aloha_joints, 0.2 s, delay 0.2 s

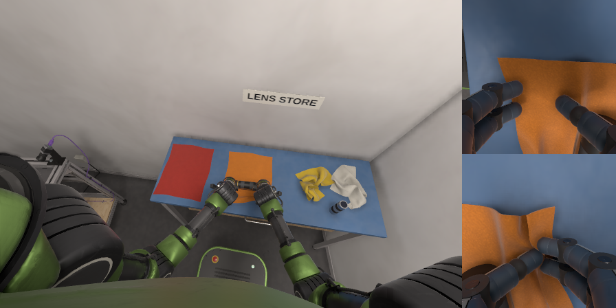R joints -26 -7 84 -24 -42 -141, 438 -78 856, 0 1 -100, -100 -1 0, 0, tips 0 -5 143, 12 7 145, -12 7 145. L joints -29 -9 88 -26 -45 -138, 420 76 866, 0 0 -100, 100 1 0, 32, tips 0 25 146, 12 -24 147, -12 -24 146. Torso joints 828. Base. Camera 99 11 1818, 51 9 -86, 17 -99 0
[-0.502, -0.164, 1.537, -0.462, -0.793, -2.401, 0.25, 0.000, 0.025, 0.146, 0.012, -0.024, 0.147, -0.012, -0.024, 0.146, -0.459, -0.119, 1.462, -0.424, -0.735, -2.464, 0.00, 0.000, -0.005, 0.143, 0.012, 0.007, 0.145, -0.012, 0.007, 0.145, 0.828, 0.000, 0.000, 0.000]

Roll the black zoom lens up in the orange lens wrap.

[-0.536, -0.204, 1.560, -0.491, -0.793, -2.349, 0.27, 0.000, 0.026, 0.146, 0.012, -0.025, 0.147, -0.012, -0.024, 0.147, -0.459, -0.118, 1.460, -0.425, -0.734, -2.464, 0.00, 0.000, 0.007, 0.137, 0.012, -0.002, 0.140, -0.012, -0.003, 0.140, 0.828, 0.000, 0.000, 0.000]
